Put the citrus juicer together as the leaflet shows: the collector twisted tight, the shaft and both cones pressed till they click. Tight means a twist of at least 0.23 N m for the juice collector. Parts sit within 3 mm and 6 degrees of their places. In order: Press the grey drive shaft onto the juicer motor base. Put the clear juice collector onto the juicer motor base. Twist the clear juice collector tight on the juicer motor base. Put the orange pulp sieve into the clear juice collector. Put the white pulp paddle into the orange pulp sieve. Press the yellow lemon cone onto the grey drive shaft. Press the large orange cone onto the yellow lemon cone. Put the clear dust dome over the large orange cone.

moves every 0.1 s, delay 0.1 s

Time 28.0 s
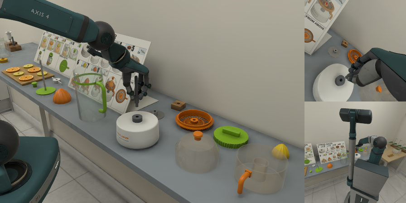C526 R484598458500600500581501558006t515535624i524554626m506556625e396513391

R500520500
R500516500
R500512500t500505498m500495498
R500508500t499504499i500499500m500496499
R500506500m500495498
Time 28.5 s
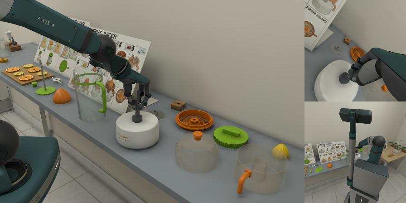C526 R484605458500600500582500558000t517538624i523550624m506555625e399513393

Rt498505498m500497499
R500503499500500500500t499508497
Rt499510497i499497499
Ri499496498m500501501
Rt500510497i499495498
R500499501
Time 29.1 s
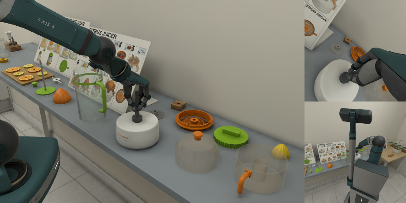C526 R484606458500600500582500558000t514537624i524552625m506552623e399513393

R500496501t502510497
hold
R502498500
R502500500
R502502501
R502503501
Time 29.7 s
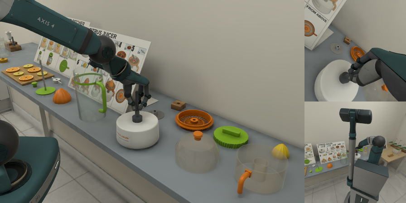C526 R484605458500600500582500558000t514537624i524551625m506554624e399513393

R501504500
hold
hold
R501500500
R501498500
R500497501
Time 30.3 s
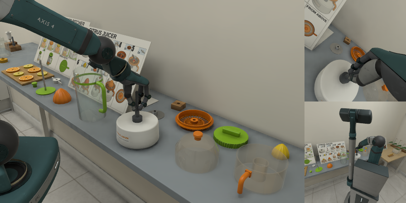C526 R484605458500600500582500558000t514537624i524551625m506554624e399513393

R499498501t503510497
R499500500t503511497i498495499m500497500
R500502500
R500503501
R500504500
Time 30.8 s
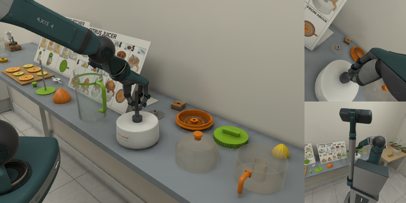C526 R484605458500600500582500558000t515537624i523551626m506554625e399512393

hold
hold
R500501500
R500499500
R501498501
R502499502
